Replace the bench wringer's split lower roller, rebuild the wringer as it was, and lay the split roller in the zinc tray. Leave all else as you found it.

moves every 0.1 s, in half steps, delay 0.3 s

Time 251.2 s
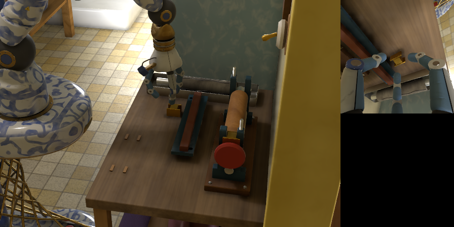C533 R495688571504600500469501595051t500466647i529517647m471517646e436568553

hold
hold
R502508499500498500500
R503516501
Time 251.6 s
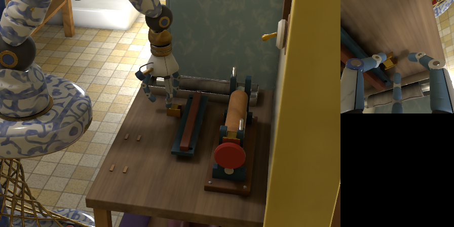C533 R493693575504600500469501595052t500466647i529517647m471517646e440570556

R503522501500498500500
R502522499
R499522498
R500518500
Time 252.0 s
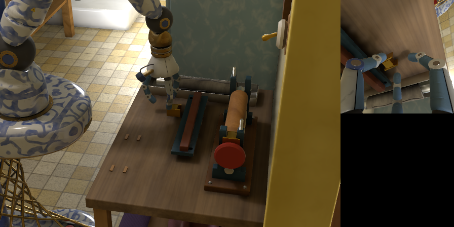C533 R493695575504600500468502595052t500466647i529517647m471517646e441570556

R500510500
R500504500
hold
Rt500503500i497499500m502499500
